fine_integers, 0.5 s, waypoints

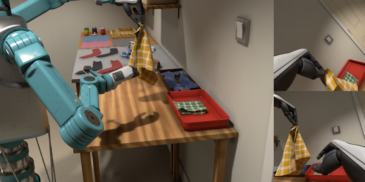R 480 -167 205, 73 55 -41, 68 -54 49, 11, tips 15 29 124, 15 65 126, 6 44 75. L 590 -76 403, 31 -28 -91, -67 61 -42, 0, tips 14 -37 125, 17 -51 125, 7 -45 63. Base. Camera -123 -1186 603, 49 79 -37, 84 -53 -3
48012,-16721,20540,-21418,-14795,-16809,1057,1511,2871,12415,1504,6501,12566,645,4355,7467,58992,-7590,40304,-11768,26558,-5800,0,1450,-3738,12544,1667,-5082,12545,652,-4475,6270,0,0,0

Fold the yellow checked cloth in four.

48722,-13366,21215,-21653,-10247,-18775,1076,1520,2845,12419,1525,6501,12535,640,4353,7488,58997,-7578,40291,-11770,26559,-5804,0,1644,-5417,11964,1867,-3781,12045,653,-4476,6259,-14,-15,3
